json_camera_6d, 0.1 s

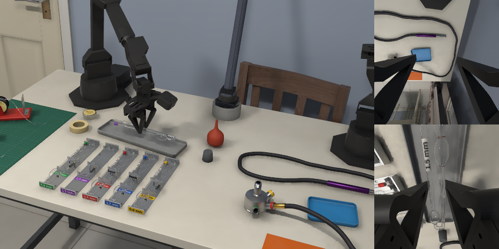R -137 14 1522, -1 88 48, 48 -42 77, 25. L 487 -87 1177, 4 87 49, 95 12 -30, 66. Camera 807, 4 -87 -49
{"right": {"position": [-0.137, 0.014, 1.522], "rotation": [-0.879, -0.241, 0.412, 0.477, -0.418, 0.773], "gripper": 0.025}, "left": {"position": [0.487, -0.087, 1.177], "rotation": [0.320, -0.479, 0.817, 0.947, 0.124, -0.298], "gripper": 0.066}}

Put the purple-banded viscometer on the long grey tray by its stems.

{"right": {"position": [-0.136, 0.019, 1.525], "rotation": [-0.880, -0.240, 0.411, 0.476, -0.418, 0.774], "gripper": 0.023}, "left": {"position": [0.487, -0.086, 1.176], "rotation": [0.320, -0.479, 0.818, 0.947, 0.124, -0.297], "gripper": 0.066}}
